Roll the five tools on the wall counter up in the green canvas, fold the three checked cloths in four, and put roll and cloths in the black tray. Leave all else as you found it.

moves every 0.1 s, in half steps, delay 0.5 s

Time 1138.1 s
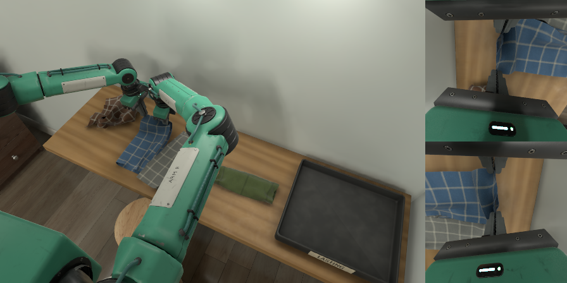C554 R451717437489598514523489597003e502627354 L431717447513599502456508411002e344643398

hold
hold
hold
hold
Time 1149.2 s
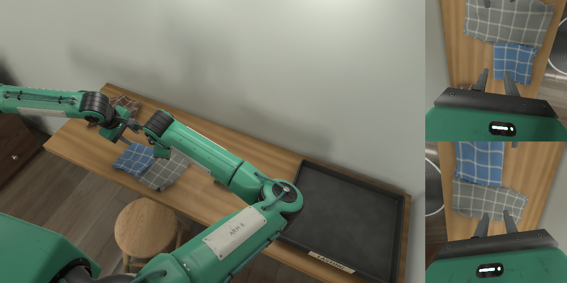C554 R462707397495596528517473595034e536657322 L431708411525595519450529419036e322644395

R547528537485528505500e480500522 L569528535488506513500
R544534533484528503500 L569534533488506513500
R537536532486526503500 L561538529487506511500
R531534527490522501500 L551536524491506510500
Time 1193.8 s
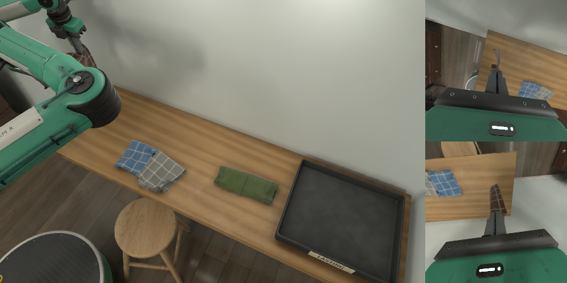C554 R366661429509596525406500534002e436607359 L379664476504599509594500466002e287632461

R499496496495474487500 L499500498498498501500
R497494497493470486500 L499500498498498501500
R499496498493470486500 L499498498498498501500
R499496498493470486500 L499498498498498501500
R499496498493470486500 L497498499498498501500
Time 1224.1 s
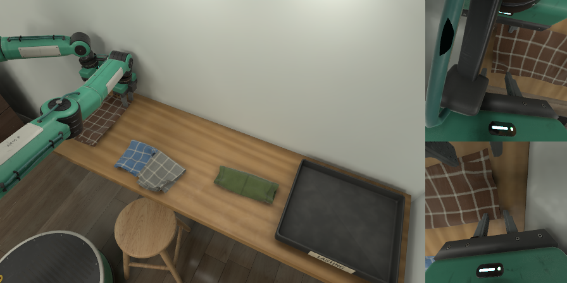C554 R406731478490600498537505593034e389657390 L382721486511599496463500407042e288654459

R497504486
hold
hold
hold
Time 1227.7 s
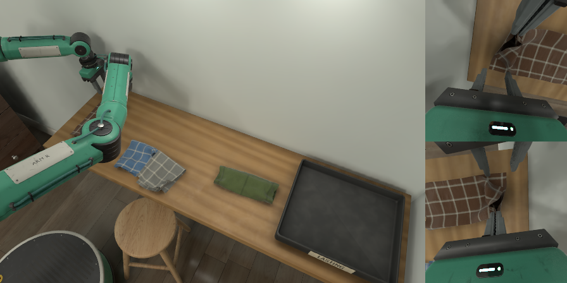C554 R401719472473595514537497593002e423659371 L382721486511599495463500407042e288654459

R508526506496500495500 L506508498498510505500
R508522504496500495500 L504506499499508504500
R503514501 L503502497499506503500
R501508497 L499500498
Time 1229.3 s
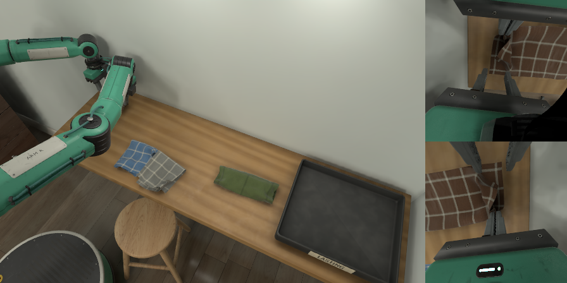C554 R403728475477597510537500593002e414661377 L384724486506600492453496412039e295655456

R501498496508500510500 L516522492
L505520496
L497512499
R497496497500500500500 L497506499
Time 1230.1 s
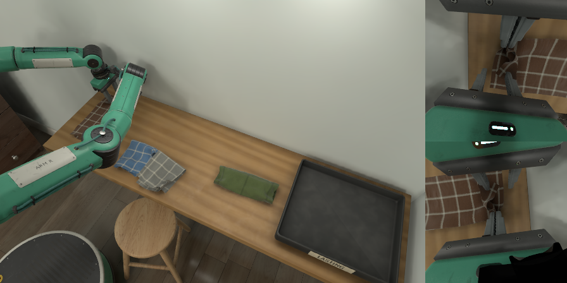C554 R404728475460589519537497593002e420666371 L391731484511599502453507412042e298659454

hold
hold
L496502499
L492502503
L486502509
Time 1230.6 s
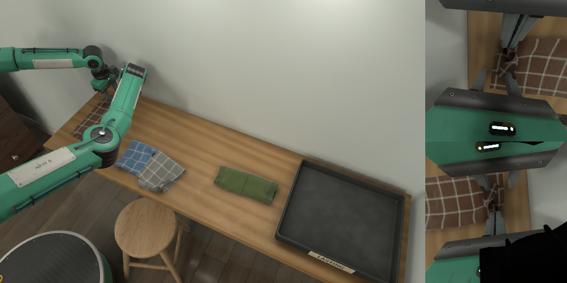C554 R404728475459589519537497593002e420666371 L391732484511599502453506412042e298659454

L481502513
L479502514
L482502510
L486502509e498496501
L489502506
L491502505
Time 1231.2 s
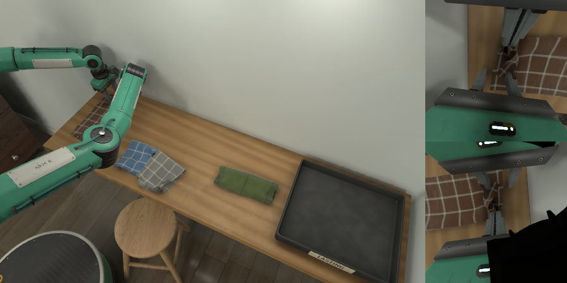C554 R404728475459589519537497593002e420666371 L390732485511599502453506412043e297659454

hold
hold
hold
R499494498
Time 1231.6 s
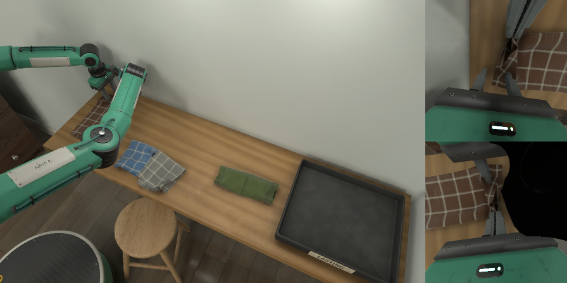C554 R404728475459589519537497593002e420666371 L387732488511599501454506412042e295659455

R497492499 L494502500498502501500
R495488498499500496500 L493502498497502503500
R493486498 L495504498495502504497
R493484498499500496500 L495502498495502504500
R495486498499500496500 L495502498493502505500
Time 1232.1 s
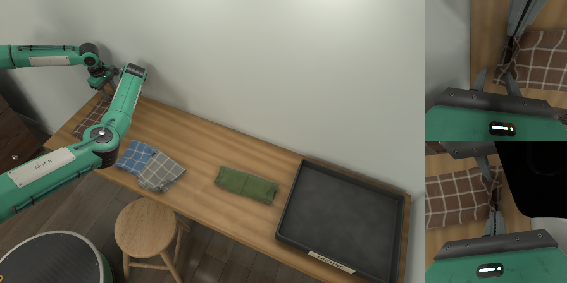C554 R404728475459589519537497593002e420666371 L387732488511599501454506412043e294658456

R496486499499500496500 L495502498493502505500
R496486499 L496502499
R495490498501500497500 L496502499497500503500
R497492497
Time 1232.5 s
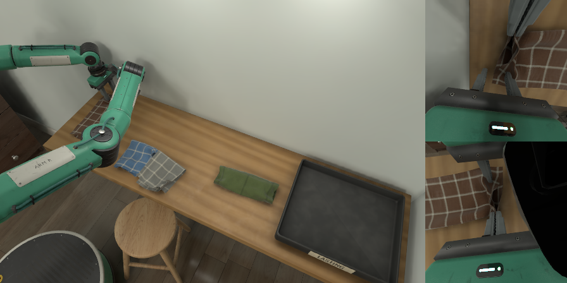C554 R403726475461590519537497593002e420665371 L386732488509600498453503412039e296659455

R499496498499502498500
hold
R497498497
hold
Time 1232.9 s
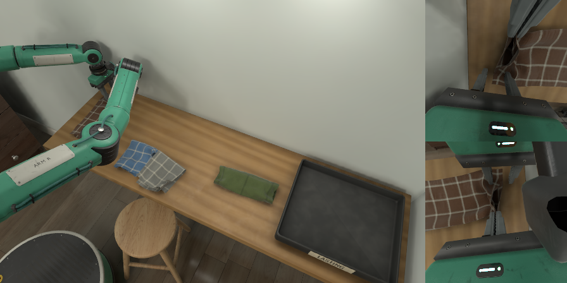C554 R402724475463591518537497593002e420663372 L386732488507600494452498412039e298659454

hold
L496502495500502500494
L495502491500502500487
L495502491500500500500
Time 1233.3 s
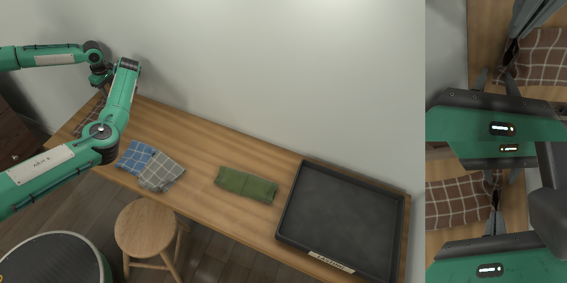C554 R402724475464591518538497593002e421663372 L386732488506600493452496412039e299659453

L494504494500500500494
L493504492500500500500
L495504491502500499492
L495504491
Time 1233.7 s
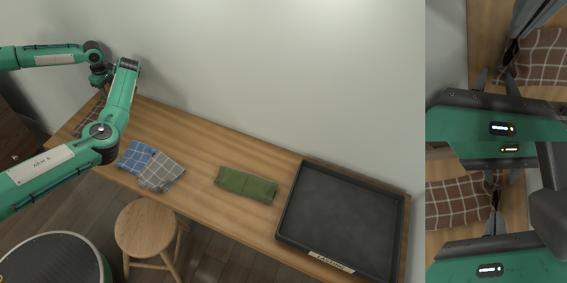C554 R402724475464591518538497593002e421663371 L386732488506600492451496413030e299659453

L493504492500500500494
L493504492500500500494
L495504491
hold
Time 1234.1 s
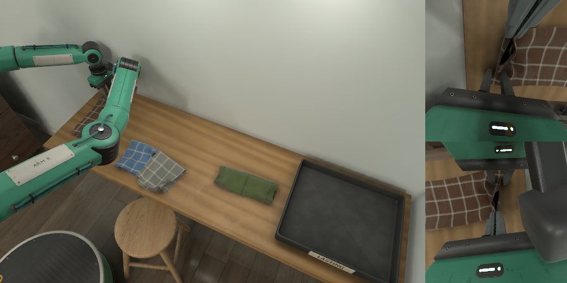C554 R402724475464591518538497593002e421663371 L385732487506600492451496413020e298659454

hold
hold
hold
hold
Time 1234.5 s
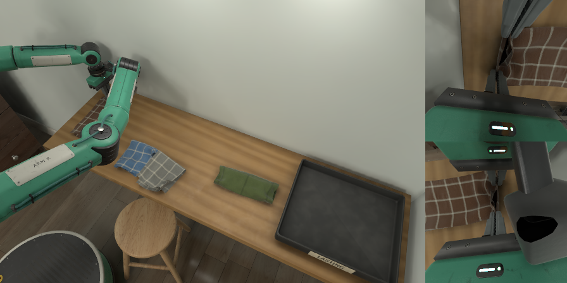C554 R402724475464591518538497593002e421663371 L385732486506600493451497413005e296659455

R499490496501500497500 L494482494501498497500
R498482494502502493500 L490458491504494492500
R493468487502504487500 L486432484506492487495
R488456479502506482500 L482418472509490484500e436468529
R485444463508504480500 L477418457516492484500e429464527
R480444450515502478500 L474430445520496485500e436464523
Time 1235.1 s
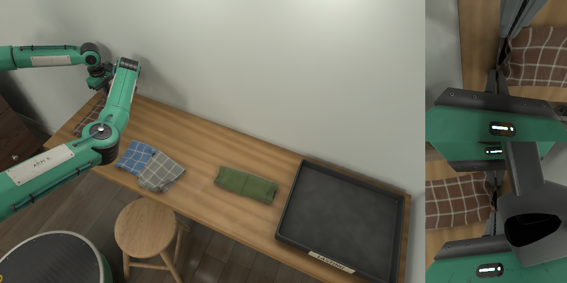C554 R402724475464591518538497593002e421663371 L385732485506600493451497413005e295659455

R479452440521500476500 L470450434524500485500
R476468432523500475500 L469466428527500486500
R475482428524500477500 L467482425528500488500
R472494427524498479500 L465492425528500488500
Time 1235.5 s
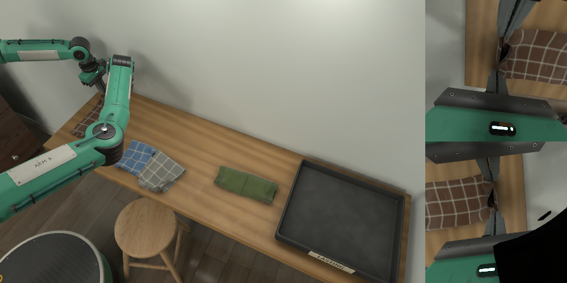C554 R401718473472594520540492592002e426659368 L382721482514599498456505410003e284654460

R472510425523498481500 L465508425528500488500
R471526423523500481500 L465526423526500489500
R472542427522500484500 L465542425524500490500e496532495
R474550431521500486500 L467552429522500490500e502540493
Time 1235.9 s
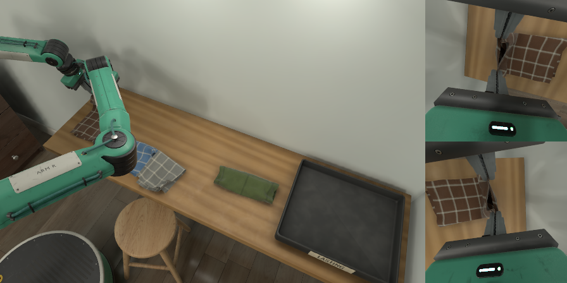C554 R395708459490593536537470588002e441653353 L376709467527595518460528413003e268648465

R478554442518500490500e502568457 L473552442518500491500e507544491
R483552451512500492500e492588454 L477550453515498495500e509544490
R490544465508500493500e485584458 L482542466511498496500e509536490
R494532477507502495500e486568467 L488532477509500497500
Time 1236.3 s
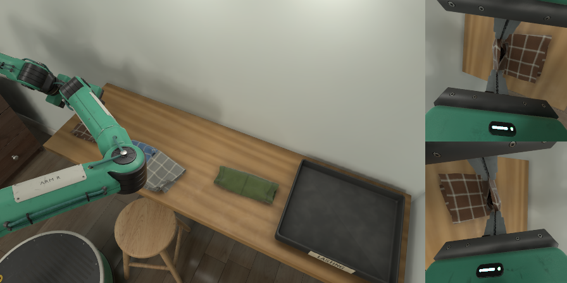C554 R388711444501586551531451582002e447657342 L370712452535587535463547420002e264652464

R497518486e490540482 L492520488
Re495516493
hold
hold
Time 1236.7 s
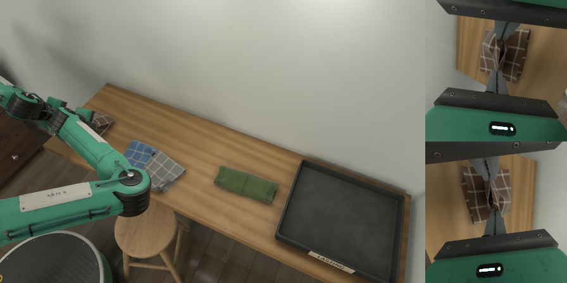C554 R384720434505580560527441576002e447668335 L365721441540580545466558426002e265659463

R504506499501500496500 L497504497503500501500
R503510497502498493500 L494506496506500498500
R502510495504498492500 L494508496508500497500
R502508495504498494500e494520489 L492506496508500497500
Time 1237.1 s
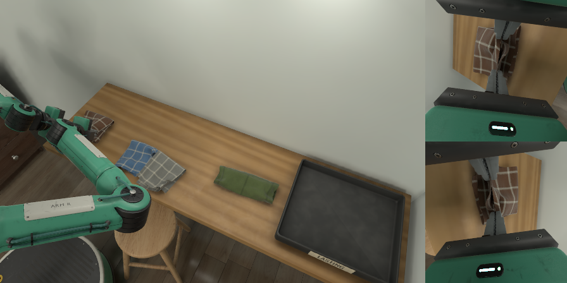C554 R383724430506578562527438574002e445677330 L364725438541578548467562428002e266663462

Re494518489 L495504498
R503504497
hold
hold
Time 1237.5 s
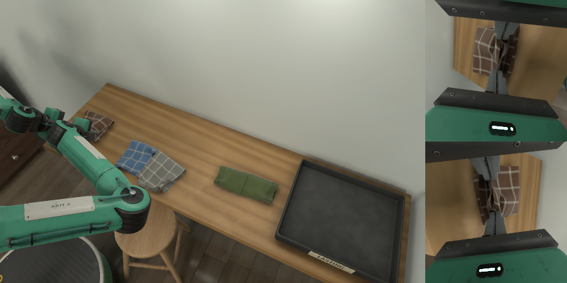C554 R382726430507577564524437574002e445678329 L364726438543576550468564430002e266664462

hold
R506500500499500498510 L496500499501498502510
R506498498499500498520 L496500499501498502520
L497498499
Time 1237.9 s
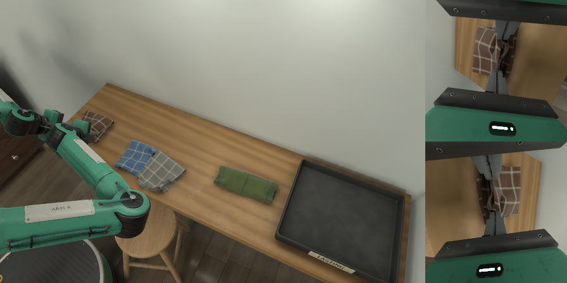C554 R382726429507576565523436573002e444680328 L364727437543574551469565431002e266664461

R499496496 L497496497
R497488491 L493488492
R496478482 L486480486
R496474478 L485474482
R496472478 L485472480
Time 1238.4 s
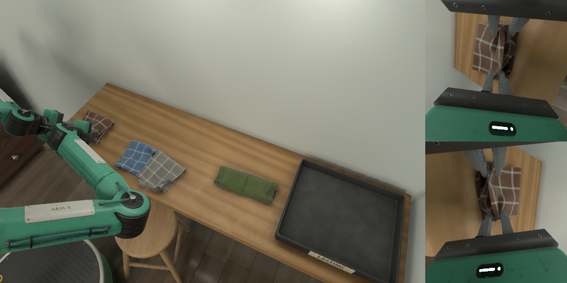C554 R383726429508576565522436573022e444680327 L363727437542575551469565431022e266665461

R495464479497496497500 L485464482
R494454477494494496500e515466505 L483454483
R496448476492492496500 L483448483
R496450478492492496500 L485450482e503472508
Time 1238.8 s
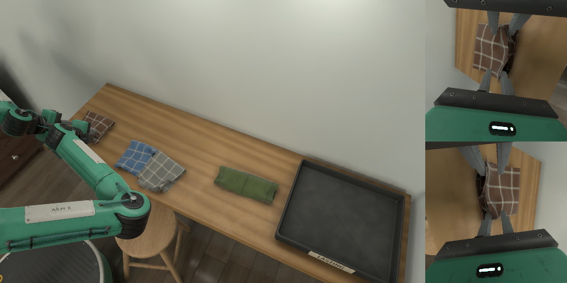C554 R383724427508576564522436573022e445680327 L362725436542575551469565431022e266664462

R495468485495494498500 L492468488
hold
hold
hold
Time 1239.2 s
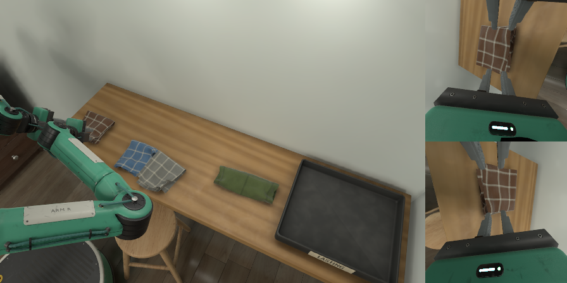C554 R382715422508577563519437575022e448673326 L358716432542575551469565431022e265660463

hold
R499498498
R500498500
hold
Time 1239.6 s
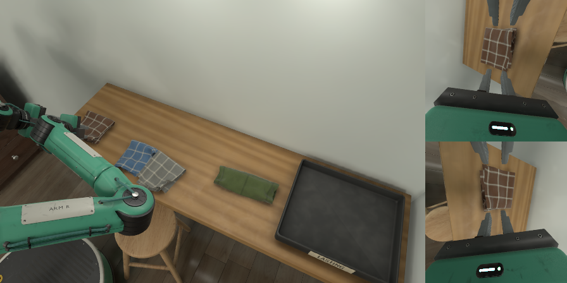C554 R382710420507579561515439578022e449671326 L357711430542575551469565431022e265658463

hold
hold
R501500510496504499504 L487494505498500501503
R503502520490506501508 L475490513492496503504
R501502534482510502500 L463486521489494504500
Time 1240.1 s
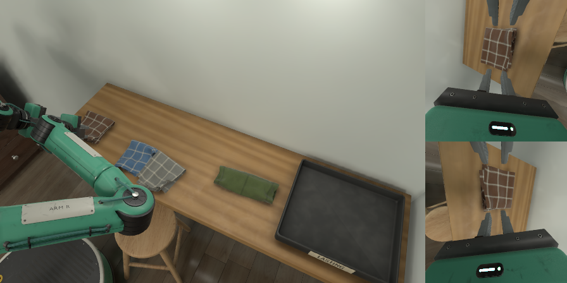C554 R382710420507579561515439578022e449671326 L357711430542575551469565431022e266658463

R502502542475514502504 L454484527485492505500
R501502544473516503500e471482574 L450482526483492506500
R502502542473516503504 L451484524481490507503
R502500542473516503500 L454486520483490506500
R501502540473516503500 L458488519483490506500
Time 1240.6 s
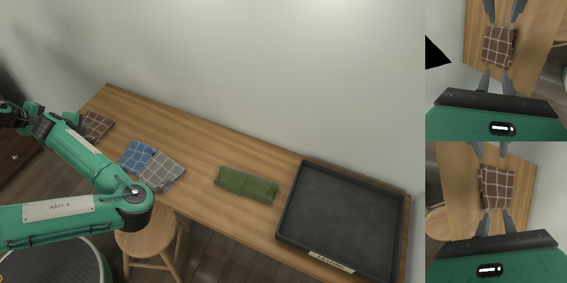C554 R382711423508582556518443580030e447670332 L354710432540577550469562428026e260656464

R501504538473514501500 L459490516482490504500
R497506535472512499503 L461492516482488502503
R497510535471510497500 L460494514482488502500
R497514533471508495500 L464494513482488502500e457484492
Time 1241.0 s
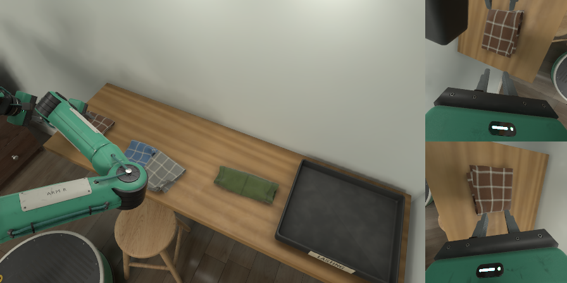C554 R383712433511592538528460587038e441667347 L344707437534584542472551419029e246652464

R496522531471506495500 L465494510484486502500
R496524531473506495500 L469494509484486502503
R495522527475506494500 L473496507484488502500
R495520521477506495503 L479496505485488501500
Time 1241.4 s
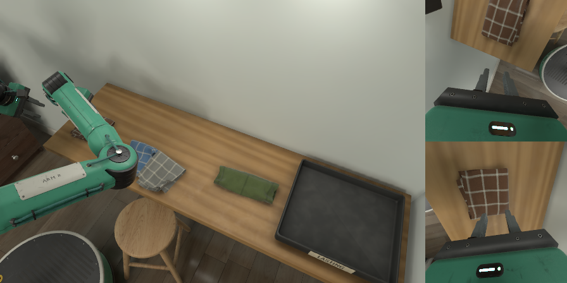C554 R383713440513597520536477590041e434666357 L336705441529589534476541412032e237650463

R496518514484504497500 L484498503490492501500
R499512509490502497500 L490498501494494502500
R499506503496502499500 L496498499496496501500
hold
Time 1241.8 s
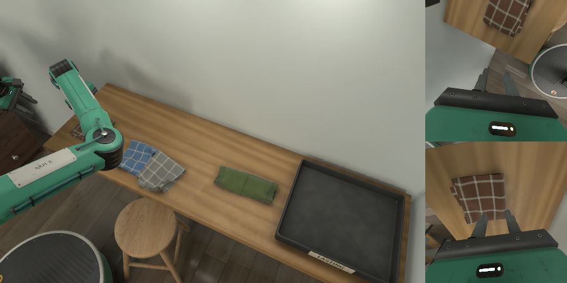C554 R382717448517599498541495591041e423664369 L329704444525593525485529406035e228647461

R501498497500500500500
L501498496
hold
hold
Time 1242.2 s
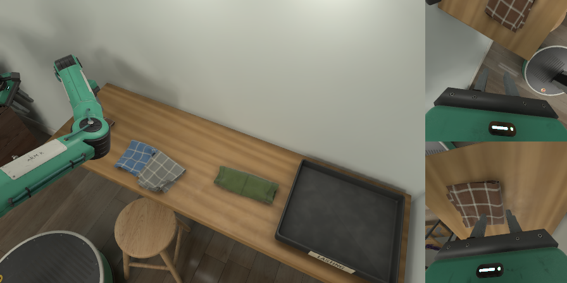C554 R381721452519597484543506590044e413664377 L325704445523596518491521403035e223647460

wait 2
L501498497
L503500497
hold
R503500497
hold
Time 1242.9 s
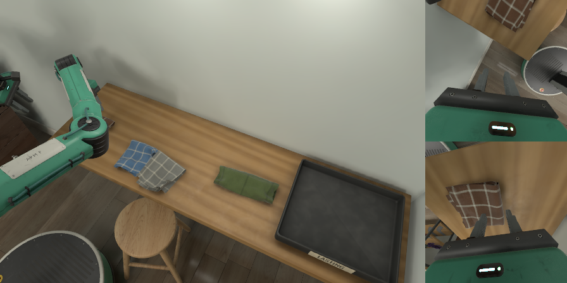C554 R381722452519597483544507590044e412664377 L325704445523596518492520402035e223647460

R501498496
R501500496500500500497
R503512497
R507528495
R505534496
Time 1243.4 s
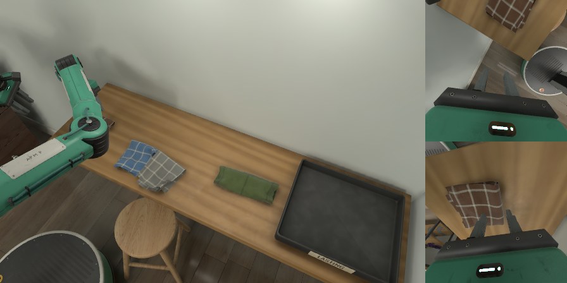C554 R381722452519597483544507590044e412664377 L325704445523596518492520402035e223647460

R503532497
R501522497
R501514497
R501506497
